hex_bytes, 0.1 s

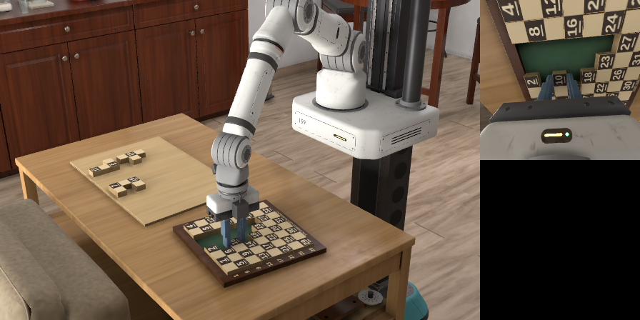R -27 807 1272, 0 100 0, 87 0 49, 26. Base. Camera 835, -1 43 90, 100 2 0

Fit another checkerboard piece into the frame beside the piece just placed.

8008008008008008009FC800800800
